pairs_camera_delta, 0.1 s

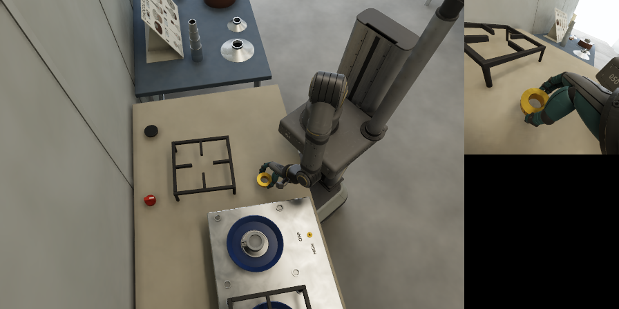R 127 93 1248, -40 58 71, -35 -81 47, 50, tips 13 7 105, 18 71 105, 3 69 106. Base. Camera 1181, -2 -49 -87

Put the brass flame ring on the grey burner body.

position x=-6 y=+4 z=-55 rotation rx=+0.0 ry=-2.0 rz=-3.5 grip=-14 thumb thumb_x=+1 thumb_y=+21 thumb_z=-3 index index_x=-1 index_y=-13 index_z=-1 middle middle_x=+1 middle_y=-9 middle_z=-1 | base forward=+0 left=+0 turn_left=+0.0
